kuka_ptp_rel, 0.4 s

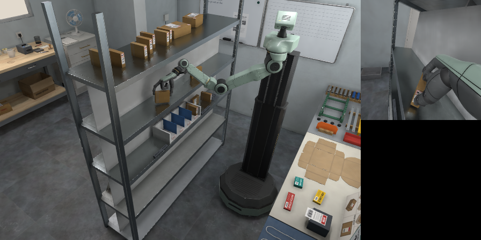R joints 62 53 73 34 -84 -9, 578 -593 470, 38 16 -91, 77 -60 21, 62, tips 10 14 150, 27 50 77, 5 140 148, -13 45 71. Torso joints 827. Base. Camera 1878 478 1440, -66 -47 -58, -59 81 1

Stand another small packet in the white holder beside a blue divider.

PTP_REL {A1 -2.35, A2 -6.85, A3 16.76, A4 -2.39, A5 -6.97, A6 8.10}
GRIP(46.9)
